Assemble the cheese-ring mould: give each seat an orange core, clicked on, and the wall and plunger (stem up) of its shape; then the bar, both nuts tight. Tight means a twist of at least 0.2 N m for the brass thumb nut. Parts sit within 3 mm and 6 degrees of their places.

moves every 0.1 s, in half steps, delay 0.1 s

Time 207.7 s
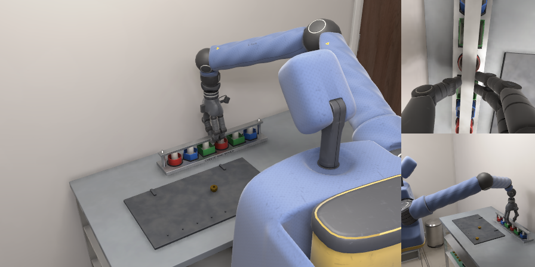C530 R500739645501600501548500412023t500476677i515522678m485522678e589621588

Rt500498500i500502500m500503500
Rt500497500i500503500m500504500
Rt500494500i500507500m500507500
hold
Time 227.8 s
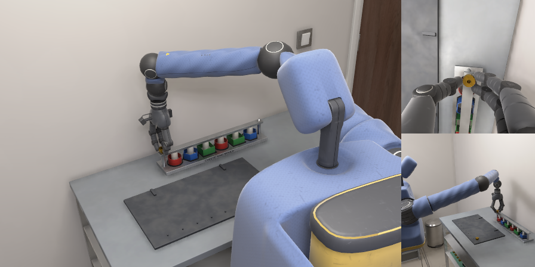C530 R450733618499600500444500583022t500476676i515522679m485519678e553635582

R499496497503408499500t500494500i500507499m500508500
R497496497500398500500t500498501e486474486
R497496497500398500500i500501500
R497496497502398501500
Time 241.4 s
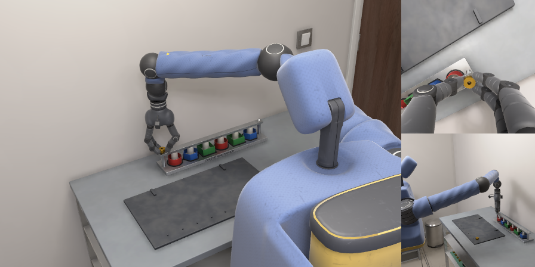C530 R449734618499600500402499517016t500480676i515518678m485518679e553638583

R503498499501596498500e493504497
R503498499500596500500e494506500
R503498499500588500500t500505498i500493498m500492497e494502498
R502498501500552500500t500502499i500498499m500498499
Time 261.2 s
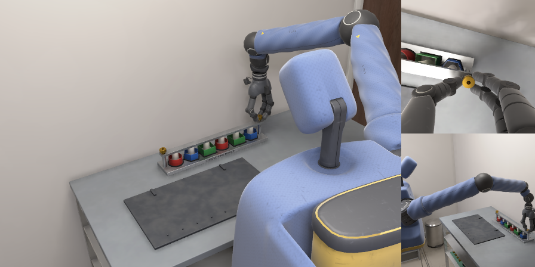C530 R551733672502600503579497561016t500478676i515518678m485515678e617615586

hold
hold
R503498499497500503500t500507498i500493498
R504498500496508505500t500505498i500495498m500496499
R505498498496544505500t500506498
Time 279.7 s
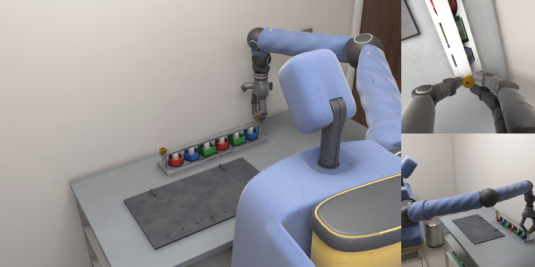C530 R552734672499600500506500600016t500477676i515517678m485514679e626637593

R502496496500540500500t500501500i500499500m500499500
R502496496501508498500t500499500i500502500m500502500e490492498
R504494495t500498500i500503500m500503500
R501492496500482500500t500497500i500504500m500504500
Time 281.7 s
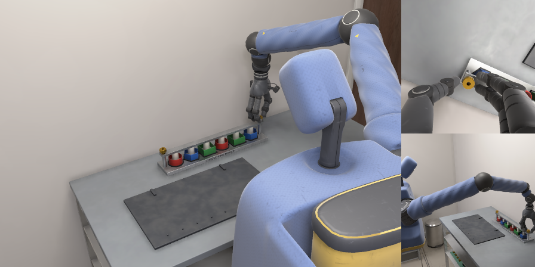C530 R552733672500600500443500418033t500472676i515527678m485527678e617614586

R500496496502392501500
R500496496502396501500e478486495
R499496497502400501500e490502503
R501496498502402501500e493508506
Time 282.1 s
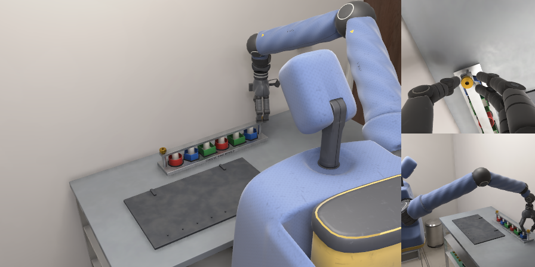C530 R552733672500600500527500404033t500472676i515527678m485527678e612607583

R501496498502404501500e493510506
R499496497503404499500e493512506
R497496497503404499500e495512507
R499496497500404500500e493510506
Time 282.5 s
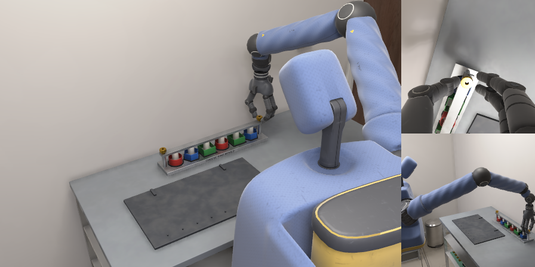C530 R552733672500600500579500438033t500472676i515527678m485527678e613607583

R501496498500404500500e493510506
R499498497500404500500e493512506
R499498497502402501500e496510505
R499496497502402501500e496510505
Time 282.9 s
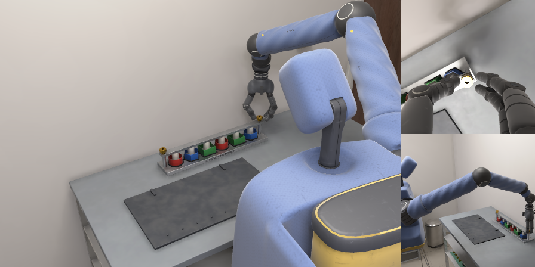C530 R552733672499600500599501514033t500472676i515527678m485527678e612607583

R500496496501402498500t500504500i500495500m500495500e491512505
R499496497501404498500e491512505
R499498497500418500500t500504500e493512506
R499500497500454500500t500501500i500495500m500495500e501518509
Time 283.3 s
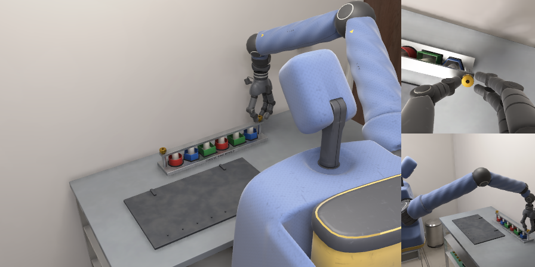C530 R552733672500600500572500569026t500474676i515523678m485523678e612607583

Rt500499500i500495500m500495500
hold
R499498497i500495500m500495500
Ri500499500m500495500
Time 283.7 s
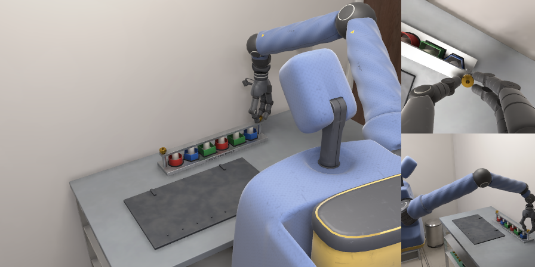C530 R552734672500600500563500578022t500474677i515518678m485518678e613609584

Ri500501500m500495500
R497496497500516500500i500501500m500495500e508530512
R499496497500556500500m500495500
R501498498500590500500t500502499i500497499m500498499e524554521
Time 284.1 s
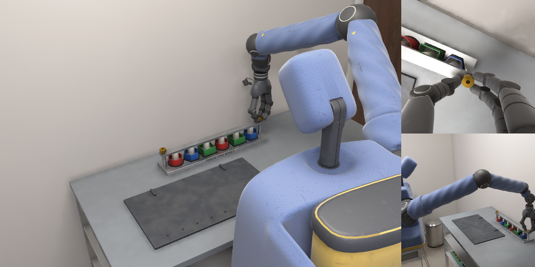C530 R552734672500600500570500571021t500474677i515519678m485514679e614610585

R499498497500604500500t500506498i500495498m500496498
R499498497500604500500t500509497i500492497m500494497
R499496497500606500500t500510497m500494497
R499496497500602500500e504534512
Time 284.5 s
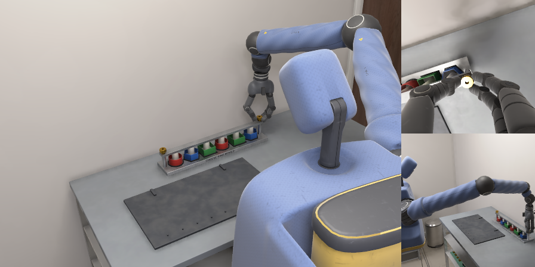C530 R552734672500600500600500503017t500474676i515516677m485512678e620619588

R501496498498594499500e497522507
R503496499498586499500
R502496501500590500500
R503496499500596500500
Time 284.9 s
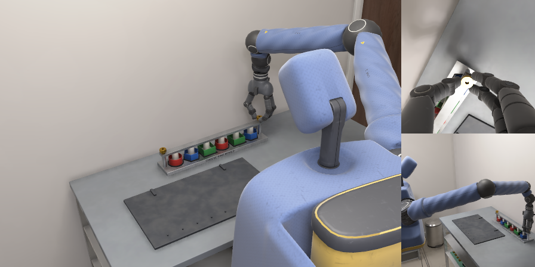C530 R551734672500600500573500432017t500475676i515516677m485512677e623625590

R504496500500600500500e501530509
R504496500498600499500
R504496500498600499500
R504496500501600498500
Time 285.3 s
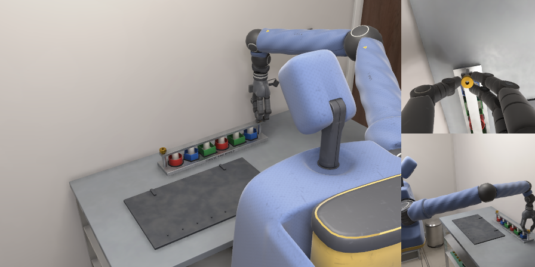C530 R551734672499600500508500400017t500475676i515516677m485513678e624631591

R505496498501600498500e499526508
R506496496498600499500
R503496497498598499500i500496499m500490497
R503498497498598499500e493524506
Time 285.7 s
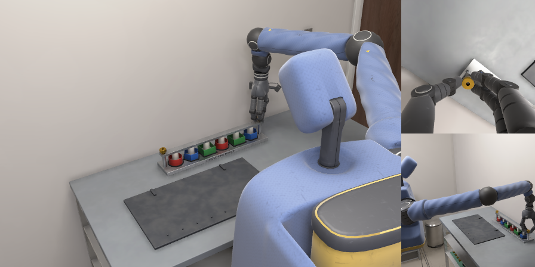C530 R552734672499600500446499416016t500477676i515515677m485517679e626634592

R503498497501596498500e494514504
R503498497501596498500e492508503
R503498497500596500500e490504504
R503498497498596499500
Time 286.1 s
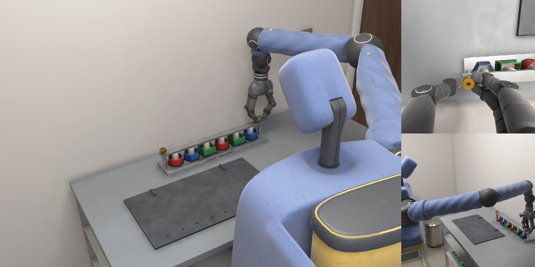C530 R551734672499600500404500472016t500478675i515516677m485517679e626637593

R505498498498594499500t500505498m500487495e490506503
R504498500500594500500e490502503
R503498497501596498500e490504503
R505498498498596499500i500494498m500485495e492510503
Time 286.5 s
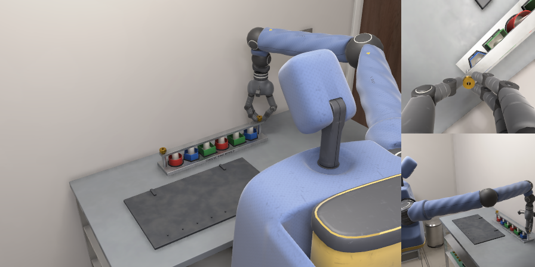C530 R551734672499600500413499549016t500478675i515516678m485517679e626637592

R505498498498596499500t500504499m500486495e490506503
R505498498498596499500e490504503
R505498498501594498500e490502503
R505498498501594498500e495508502
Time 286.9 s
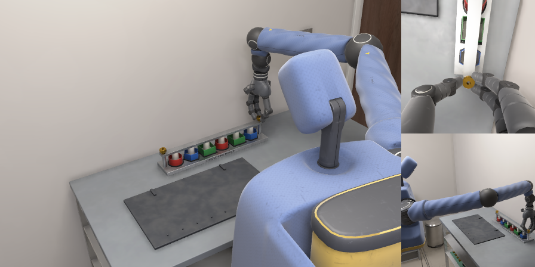C530 R551734672499600500465500594016t500477676i515517678m485516679e626637593

R504498495498596499500t500505498e490506503
R504498495498588499500t500504499i500495499m500491497e490506503
R504498495500552500500t500502499i500498499m500497499e493500501
Rt500499500i500501500m500502500
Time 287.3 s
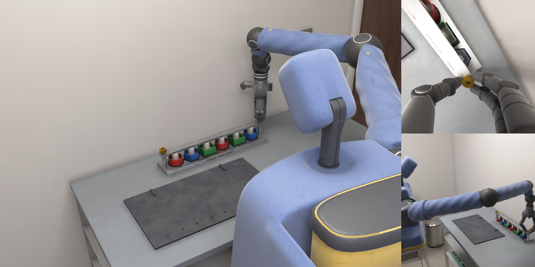C530 R551734673499600500521500598016t500477676i515516678m485514678e626637593

R504494495t500498500i500502500m500503500
R501492496501490498500t500497500i500503500m500505500
R499494497501454498500t500496500i500503499m500505500e483488500
R497496497500418500500t500495500i500507499m500511500
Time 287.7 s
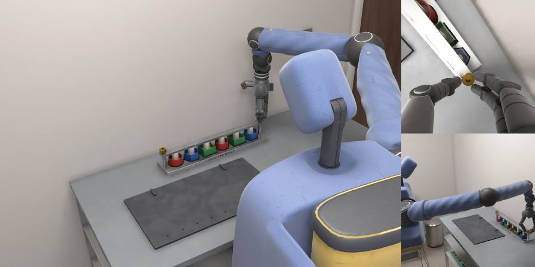C530 R552733672500600500510500600024t500473676i515521678m485519678e626634592

R497494497500402500500t500497501i500508500m500509500e484480496
R499496497502398501500t500500501i500505501m500506500
R497496497502398501500i500501500
R499498497500400500500t500501500e482482497
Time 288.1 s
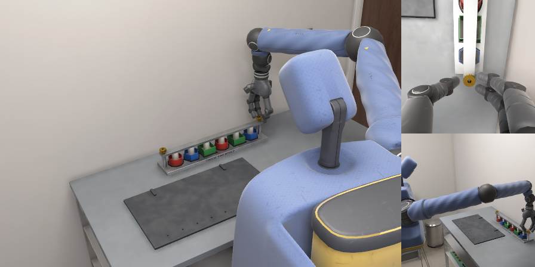C530 R552733672499600500440500580034t500471677i515528678m485527678e625630591

R499496497501400498500i500499500
R498494499502398501500
R499496497502398501500e483480495
R499496497500400500500
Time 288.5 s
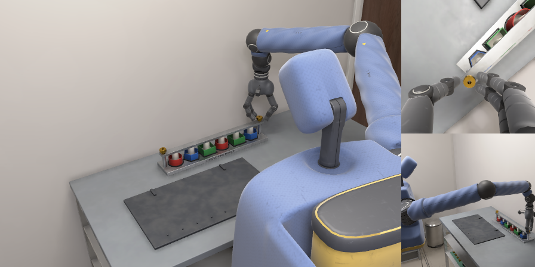C530 R552733672499600500401499517033t500471677i515527678m485527678e622624589

R497494497503398499500
R499496497502396501500e479474494
R500496496500396500500
R499496497503396499500
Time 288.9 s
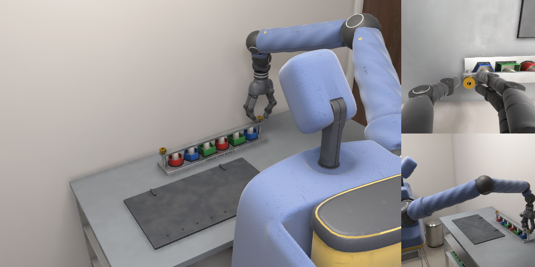C530 R552733672499600500413499452033t500471677i515527678m485527678e620618587

R499498497502394501500e473474491
R499496497502392501500
R497494497502390501500
R499496497502394501500
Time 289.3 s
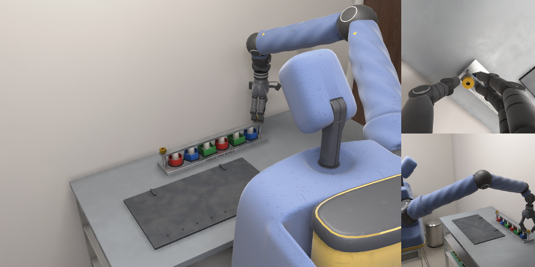C530 R552733672500600500474500404033t500471677i515527678m485527678e615611585

R499496497502400501500e483496500
R499496497503404499500e491510505
R501498498503402499500e495512507
R501496498500402500500e496510505
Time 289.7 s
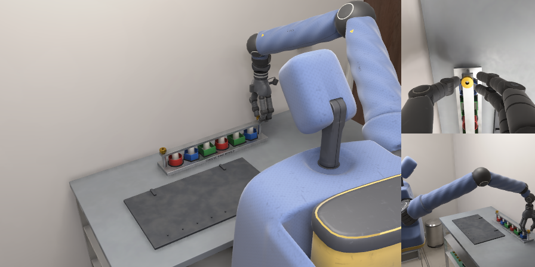C530 R552733672500600500555500416033t500471677i515527678m485527678e612607583

R499496497500404500500e493512506
R497496497500404500500e494512504
R499496497502402501500e496510505
R499496497502404501500e496508505
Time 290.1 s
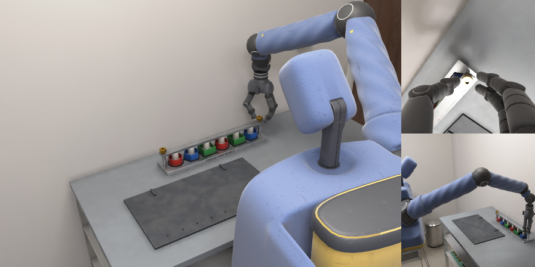C530 R552733672499600500597500474033t500471677i515527678m485527678e612607583

R500496496502404501500e495510507
R499496497501404498500e493512506
R501498498501404498500t500505500i500495500m500494500e493512506
R499498497500402500500e494510504
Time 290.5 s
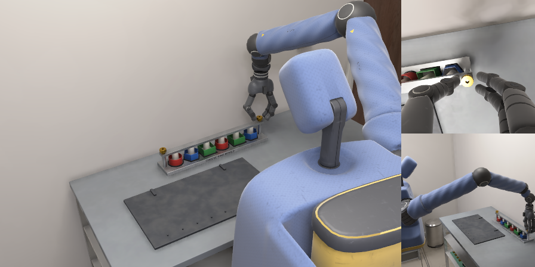C530 R552733672500600500590500544031t500472677i515526678m485526678e612607583

R499498497500410500500t500505500i500495500m500494500e494512504
R499498497502444501500t500500499i500495500m500494500
R499500497500480500500t500499500i500495500m500494500e501520509
Rt500499500i500495500m500494500
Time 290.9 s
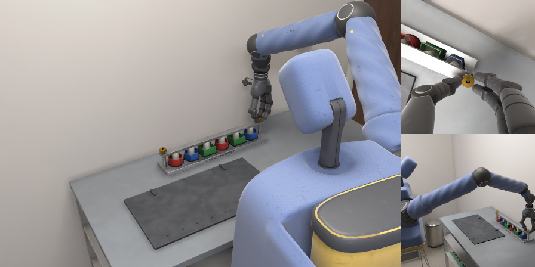C530 R552733672500600500563500578022t500474677i515520678m485518679e613608584

Ri500494500m500494500
Ri500500499m500494500
Rm500494500
R500498496500506500500t500502499i500497499m500498499e501518509
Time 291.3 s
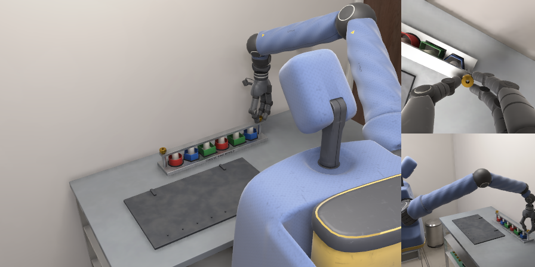C530 R552734672500600500563501578020t500474677i515519678m485513679e613609584

R499498497500542500500t500505499i500493499m500497498e518544518
R499498497500580500500t500508498i500492499m500494497
R501498498500596500500t500508498i500493498m500493497
R499496497500600500500t500508497m500492497
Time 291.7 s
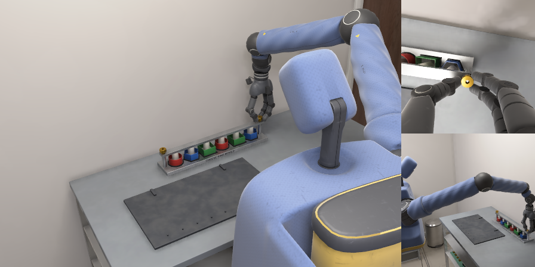C530 R552734672499600500592501540017t500475677i515515678m485513678e618616587

R499498497498602499500t500510497i500494498
R499496497498600499500m500492497
R501496498500592500500e500526511
R503496499500586500500
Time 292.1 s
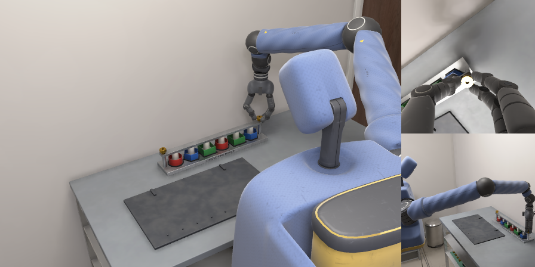C530 R552734672499600500597500476016t500475677i515515678m485512678e621622589

R503496499500588500500
R502498501498594499500
R503498499498600499500e496528509
R503496499501602498500
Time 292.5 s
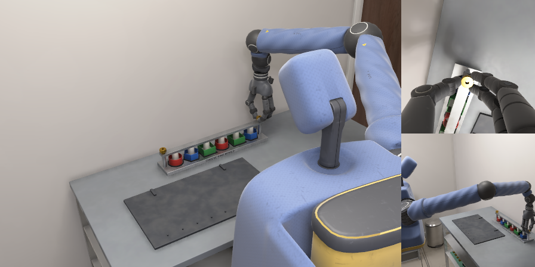C530 R551734672499600500553500415016t500475677i515515678m485512678e623627590

R504496500501600498500
R504498500498600499500
R504498500498588499500e494516504
R505496498500570500500e489492500
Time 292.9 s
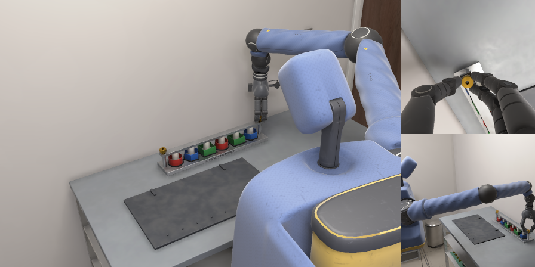C530 R551734672499600500485499401016t500476677i515515678m485514679e624631591

R505496498501558498500e484480496
R507496499501554498500e486484497
R505496498500554500500e489494500
R506496496500556500500e489494500
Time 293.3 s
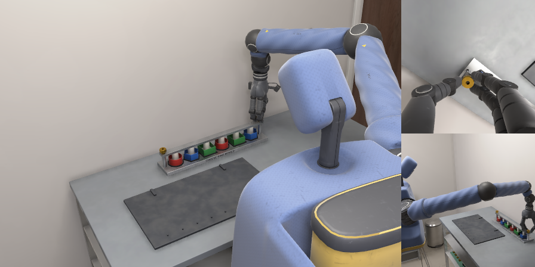C530 R551734672499600500446500416016t500476676i515515678m485514679e623627590

R506496496498554499500
R506496496498554499500t500508497i500493497m500491496e492508503
R506498496501554498500
R506496496501554498500e490504503
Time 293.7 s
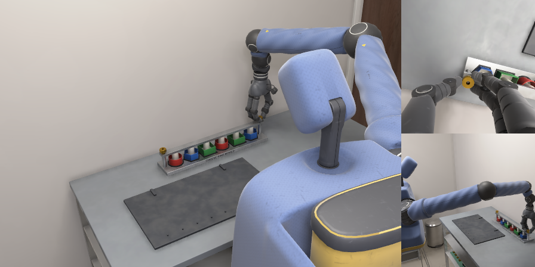C530 R551734673499600500420499440016t500477676i515516678m485516679e623627590

R504496495500554500500e488498502
R504496495500554500500
R504496495498554499500t500506498i500492497m500487496
R504498495498554499500m500488496e488506504
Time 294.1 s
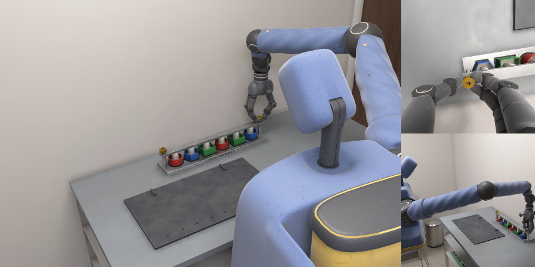C530 R551734672499600500402499482016t500478676i515516678m485517679e624628590

R504496495501554498500e487496501
R504496495501554498500
R504498495498554499500e493518506
R503496497498554499500m500486495e488504502
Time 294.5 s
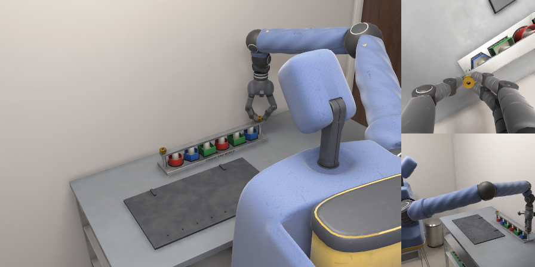C530 R552734672499600500403499522016t500478676i515516678m485516679e624627590

R501496496500554500500e488498502
R501496496500554500500
R501496496500554500500
R501496498498554499500e487502501
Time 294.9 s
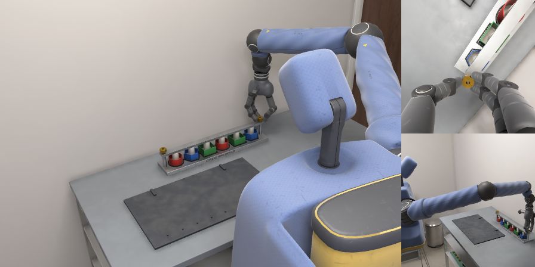C530 R552734672499600500419499559016t500477676i515515678m485515679e624628590

R501496498498554499500e483494500
R501496498501554498500
R501496498501554498500
R501496498500554500500e488502502
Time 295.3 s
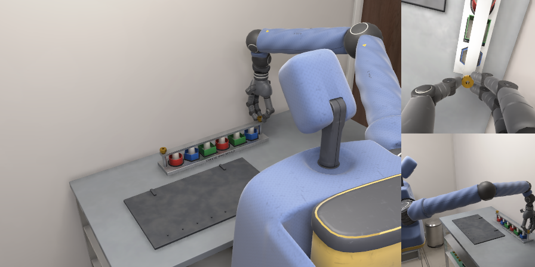C530 R552734672500600500449500586016t500476676i515514678m485514679e623628590

R499496497500554500500t500509497m500490496e490494498
R500496496500554500500
R499496497500490500500
hold
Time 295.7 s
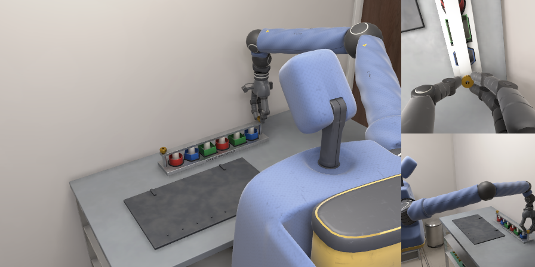C530 R552734672500600500470500595016t500476676i515514677m485514679e623627590

hold
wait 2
R499496497500498500500t500507498i500495498m500493498
R499496497500494500500t500502499i500498499m500498499
R499494497t500499500i500501500m500501500
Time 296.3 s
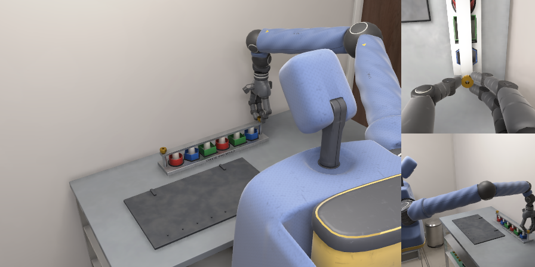C530 R552734672500600500463500593016t500476676i515515678m485513678e623626590

R499492497t500498500i500502500m500502500
Rt500497500i500503500m500503500
Rt500496500i500504500m500504500
Rt500494500i500510500m500512499
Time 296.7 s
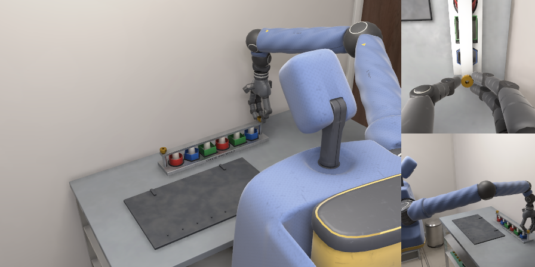C530 R552733672500600500461500592021t500473677i515517678m485516679e623626590

Rt500497500
R499496497t500501500
Rt500503500m500503500
hold
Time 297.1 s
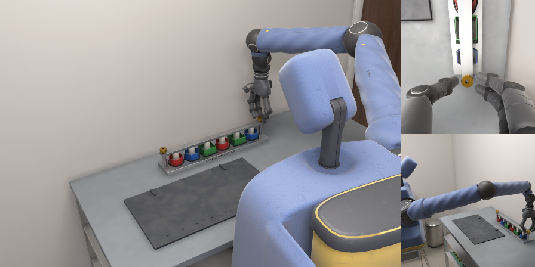C530 R552733672500600500461500592035t500470677i515526678m485527678e623626590

hold
R500496494
R500496494502494501500
R500494494502462501500
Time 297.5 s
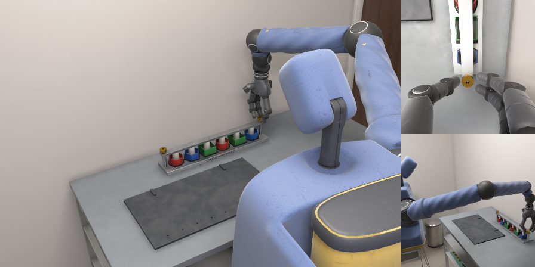C530 R552733672500600500459500591033t500471677i515527678m485527678e624626590

R500494496501426498500e482486497
R499496497501410498500
R496496498500406500500e479478494
R499496497500406500500
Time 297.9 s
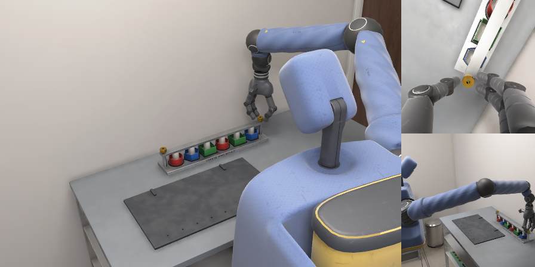C530 R552733672500600500414500552033t500471677i515527678m485527678e621621588

R499496497502412501500t500504500i500496500m500496500
R500500496500446500500t500505500m500495500
R499500497500480500500t500505500i500496500m500495500
Rt500505500i500496500m500495500
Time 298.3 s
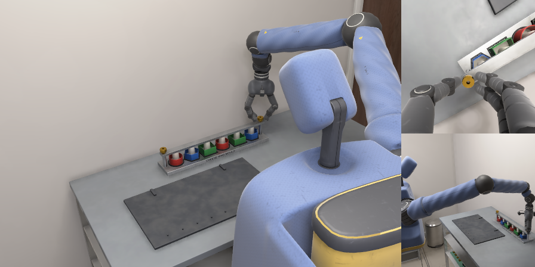C530 R552733672500600500401500512026t500475677i515524678m485524678e620618587

Rt500501500i500496500m500495500
Rt500499500i500496500m500495500
Ri500496500m500495500
Ri500496500m500499500
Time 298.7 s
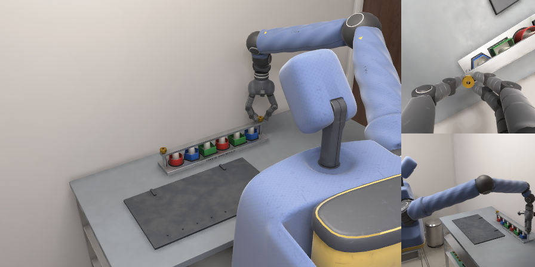C530 R552733672500600500401500512021t500475677i515519678m485518678e620618587

Ri500496501
Ri500495500
Rt500507498i500497499m500495499
Rt500519493i500488495m500485495
Rt500529487i500480490m500477490
Rt500524489i500482492m500481492
